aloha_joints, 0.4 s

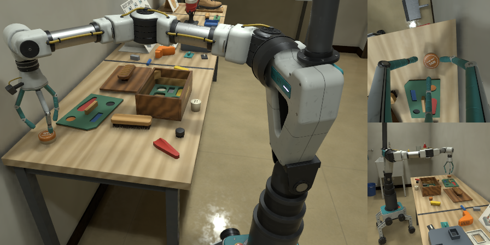R joints 102 31 -95 62 95 -90 88, 762 -272 68, -1 0 -100, 55 -83 -1, 70, tips 0 -41 200, 35 21 199, -36 21 200. Torso joints 251. Base. Camera 399 601 633, -10 -83 -55, -99 11 2
[1.787, 0.536, -1.666, 1.089, 1.663, -1.564, 1.534, 0.40, 0.000, -0.041, 0.200, 0.035, 0.021, 0.199, -0.036, 0.021, 0.200, 0.251, 0.000, 0.000, 0.000]

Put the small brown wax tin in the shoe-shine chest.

[1.771, 0.509, -1.674, 1.025, 1.653, -1.544, 1.495, 0.40, 0.000, -0.042, 0.200, 0.036, 0.021, 0.199, -0.036, 0.020, 0.199, 0.251, 0.000, 0.000, 0.000]
